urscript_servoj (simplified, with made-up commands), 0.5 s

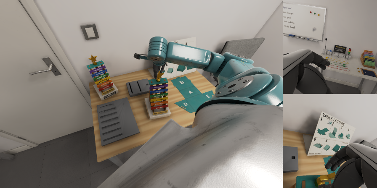R joints 30 69 -29 127 37 -114 104, 381 -432 1082, 2 0 -100, 34 -94 1, 41, tips 14 19 124, 22 71 125, 5 78 125. L joints 26 119 -5 138 -118 89 -22, 381 484 1345, 75 14 -64, 15 -99 -4, 96, tips 15 12 123, 21 -106 124, 4 -106 125. Torso joints 428. Base. Head -42 51. Camera 90 -51 1479, 47 -42 -77, -67 -75 0
right: servoj([0.5189, 1.1964, -0.4995, 2.2180, 0.6532, -1.9837, 1.8185])
right: rq_move(146)
right: set_thumb([0.014, 0.019, 0.124])
right: set_index([0.022, 0.071, 0.125])
right: set_middle([0.005, 0.078, 0.125])
left: servoj([0.4547, 2.0780, -0.0951, 2.4018, -2.0607, 1.5528, -0.3786])
left: rq_move(0)
left: set_thumb([0.015, 0.012, 0.123])
left: set_index([0.021, -0.106, 0.124])
left: set_middle([0.004, -0.106, 0.125])
set_torso([0.428])
set_base([0.000, 0.000, 0.0000])
set_head([-0.7290, 0.8865])

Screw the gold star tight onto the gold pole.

right: servoj([0.5508, 1.2217, -0.5178, 2.2225, 0.6851, -1.9801, 1.8263])
right: rq_move(138)
right: set_thumb([0.015, 0.017, 0.124])
right: set_index([0.021, 0.076, 0.125])
right: set_middle([0.005, 0.076, 0.125])
left: servoj([0.4569, 2.0793, -0.0938, 2.4006, -2.0578, 1.5528, -0.3810])
set_torso([0.427])
set_base([0.000, 0.000, -0.0001])
